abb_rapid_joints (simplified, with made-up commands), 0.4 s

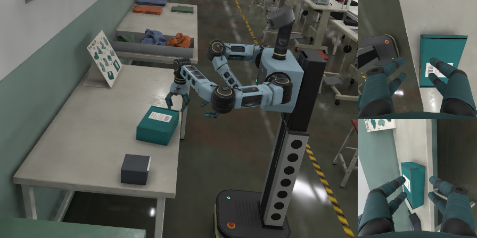R joints 96 -3 -132 132 -145 112 154, 365 -61 903, 87 -14 -47, -46 8 -88, 46, tips 19 -31 131, 19 31 131, -19 31 131, -19 -31 131. L joints 84 27 -78 86 -98 98 47, 522 100 981, 3 -1 -100, 99 -16 3, 47, tips 18 32 131, 19 -31 131, -19 -32 131, -19 32 131. Torso joints 691. Base. Camera 491 1720 1807, 1 -88 -48, -99 -6 8
T_ROB_R: MoveAbsJ [96.2,-2.6,-132.0,132.3,-144.8,111.6,154.3], v10, fine, tool0;
T_ROB_R: g_MoveTo 45.6;
T_ROB_R: Set_thumb [18.5,-30.8,131.1];
T_ROB_R: Set_index [18.6,31.0,131.2];
T_ROB_R: Set_middle [-18.6,31.0,130.9];
T_ROB_R: Set_ring [-18.6,-31.0,131.0];
T_ROB_L: MoveAbsJ [84.1,27.4,-77.9,85.6,-97.5,97.6,47.4], v10, fine, tool0;
T_ROB_L: g_MoveTo 46.8;
T_ROB_L: Set_thumb [18.5,31.6,131.2];
T_ROB_L: Set_index [18.6,-31.4,131.3];
T_ROB_L: Set_middle [-18.6,-31.6,131.3];
T_ROB_L: Set_ring [-18.6,31.9,131.1];
Set_torso [690.9];
Set_base [0.0,0.0,0.0];

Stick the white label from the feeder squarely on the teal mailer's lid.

Stop;
